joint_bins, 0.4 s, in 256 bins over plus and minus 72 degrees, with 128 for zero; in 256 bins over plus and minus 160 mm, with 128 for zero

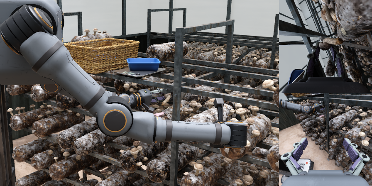R joints 39 5 47 76 -96 88, 584 -41 1118, -7 96 -29, 99 5 -9, 106. L joints -9 31 80 -107 -25 28, 573 499 1088, 93 36 4, -11 39 -91, 33. Torso joints 932. Camera 227 -1112 1539, 13 96 -26, 99 -13 1

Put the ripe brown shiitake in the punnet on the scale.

128 128 128 128 128 128 255 106 126 155 152 118 109 78 128
